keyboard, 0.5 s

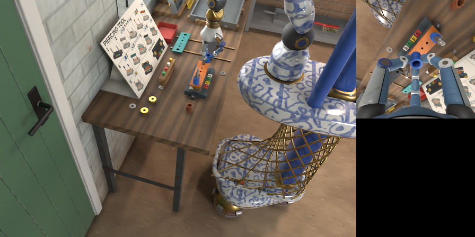R 171 811 1077, 0 100 -2, -99 0 11, 20, tips 0 -17 146, 17 10 146, -15 8 146. Base. Camera 1745, 4 75 66, 100 -5 0

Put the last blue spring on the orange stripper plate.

> a2 r23 w75 x15 thumb 0 -1 1
